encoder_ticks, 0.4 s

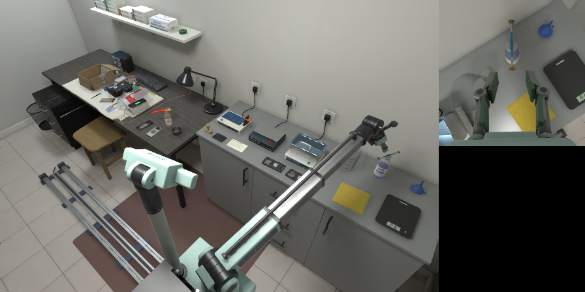R joints 12 109 244 243 -10 -75 -164, 1040 -250 1129, 50 -27 -82, -48 -88 0, 45. Torso joints 520. Base. Camera -264 -353 2153, 52 51 -69, 67 -74 -4
2186,3287,244,243,1940,1192,183,45,520,0,0,2048

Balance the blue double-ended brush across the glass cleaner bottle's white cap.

2184,3293,241,240,1939,1185,184,45,520,0,0,2048
